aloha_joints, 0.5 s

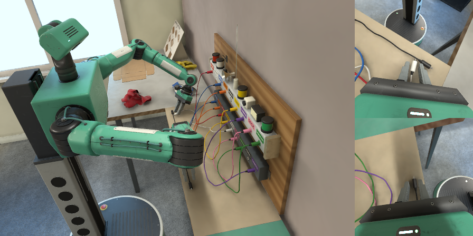R joints 91 27 -120 114 -102 98 0, 461 -207 46, 0 -58 -82, -100 0 0, 24. L joints 87 56 -116 88 118 -83 -133, 489 363 24, -52 -23 -82, -40 92 0, 25. Torso joints 633. Base. Camera 378 -1018 913, 6 83 -56, 98 -15 -10
[1.527, 0.972, -2.029, 1.537, 2.061, -1.455, -2.316, 0.23, 1.592, 0.470, -2.093, 1.990, -1.787, 1.710, -0.007, 0.22, 0.633, 0.000, 0.000, 0.000]

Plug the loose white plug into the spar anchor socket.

[1.512, 0.966, -2.027, 1.527, 2.057, -1.445, -2.322, 0.23, 1.592, 0.470, -2.093, 1.990, -1.787, 1.710, -0.007, 0.22, 0.633, 0.000, 0.000, 0.000]
